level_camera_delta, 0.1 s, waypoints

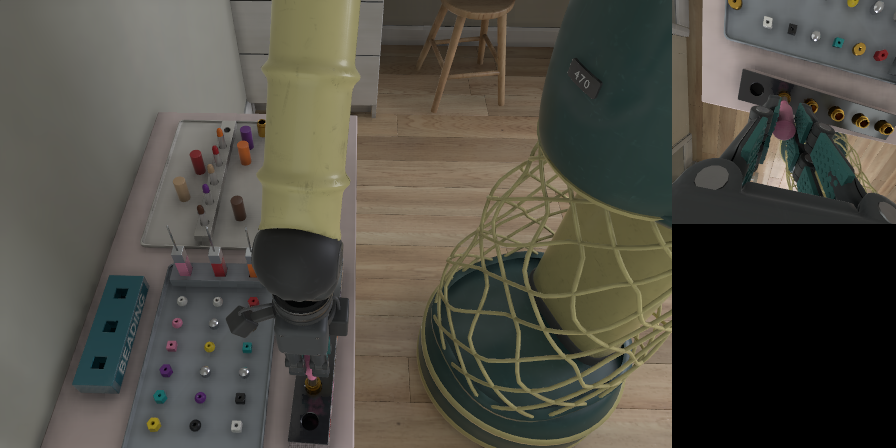R -37 651 287, 1 100 1, 8 -1 100, 19. Camera 796, 0 79 61, 100 0 0

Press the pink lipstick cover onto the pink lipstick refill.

R500500500500500500481
